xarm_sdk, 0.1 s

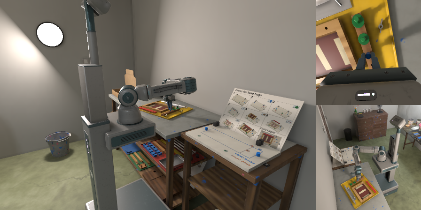R 536 192 50, 16 0 -99, 0 -100 0, 16. Base. Camera -377 -947 522, 54 79 -29, 82 -57 -1
arm.set_servo_cartesian([535.6, 191.8, 49.8, -179.8, -9.3, 0.1])
arm.set_gripper_position(127)
base.move(0.0, 0.0, 0.0)

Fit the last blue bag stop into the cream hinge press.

arm.set_servo_cartesian([535.4, 164.4, 85.1, -179.8, -9.3, -0.9])
arm.set_gripper_position(3)
